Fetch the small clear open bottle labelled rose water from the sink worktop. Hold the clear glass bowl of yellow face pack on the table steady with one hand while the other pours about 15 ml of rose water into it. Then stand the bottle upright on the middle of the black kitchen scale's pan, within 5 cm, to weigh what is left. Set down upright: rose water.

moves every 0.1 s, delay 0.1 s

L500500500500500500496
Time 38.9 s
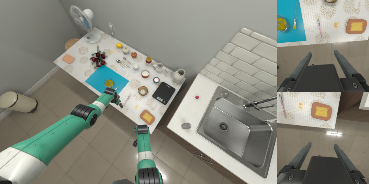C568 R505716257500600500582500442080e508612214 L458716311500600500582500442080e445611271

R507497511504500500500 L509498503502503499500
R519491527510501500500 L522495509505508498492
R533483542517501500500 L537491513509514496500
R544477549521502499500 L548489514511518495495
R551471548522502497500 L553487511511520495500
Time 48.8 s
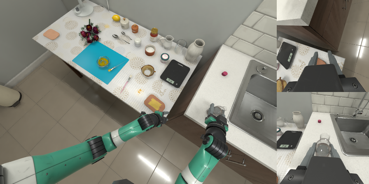C568 R604640285555549568578500437044e533619196 L547676280560577523484540410034e456621239

R497482502500499500500 L500500500508511503500
R487478510500497500500 L500500500512515505500
R474481520500494500500 L500500500514517505500
R462488528500491500500 L500500500514518506500
R455493533500489500500 L500500500514518506500
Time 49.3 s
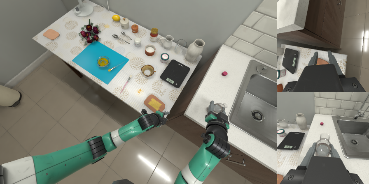C568 R600634289552549570580500440044e533618197 L547675280560577523468550419034e456621239

R455496532500489500500 L500500500514518506500
R460497529500490500500 L500500500514518505500
R473499519 L500500500514518505500
L500500500514518505500
R495500504 L500500500514518505500
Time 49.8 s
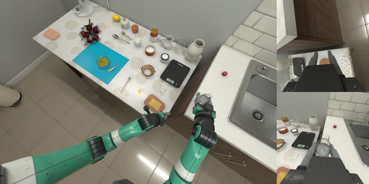C568 R585633300543549576587499450044e530617201 L547675280560577523446560441034e456621239

R499499501501499500500 L500500500514518505500
L500500500514518506500
L500500500513517505500
L500500500510512504500
hold
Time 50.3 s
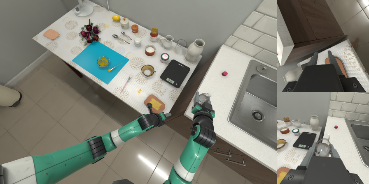C568 R584633300543548577587500451044e529617201 L547675280560577523431564468034e455621239

hold
hold
R500500500
hold
B502501503
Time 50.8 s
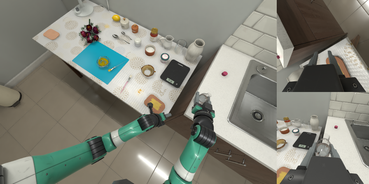C568 R584633300543548577587500451044e529617201 L547675280560576523429564472034e455622239

B506505510
B512512521
B519519534
B525526545
B530531555
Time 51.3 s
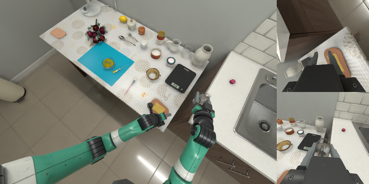C568 R584633300543548577587500451044e529617199 L547676280560576523429564472034e456621238

B534536564
B538541572
B541545578
B543547581
B544548584
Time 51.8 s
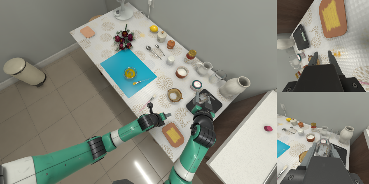C568 R584633300543548577587500451044e529617201 L547675280560576523429565472034e455622239

B545548584
B544548583
B542546580
B540543576
B537539569
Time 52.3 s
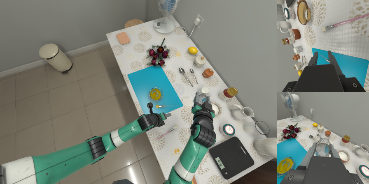C568 R584633300543548577587500451044e529618201 L547675280560576523429564472034e455622239

B533535561
B528529552
B522523542
B516516530
B510510518
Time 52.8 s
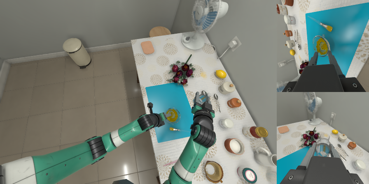C568 R584633300543548577587500451044e529618201 L547675281560576523429565472034e455622239

hold
hold
hold
hold
hold
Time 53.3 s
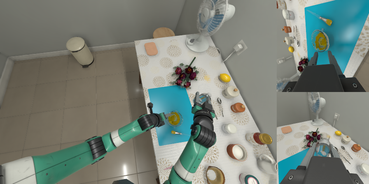C568 R584633300543548577587500451044e529617201 L547676280560576523429564472034e455621239

hold
hold
R499507497497497495500 L503495488501503499500
R499514494494493489500 L507494478501506498500
R498521490491491485500 L508507477499506504500
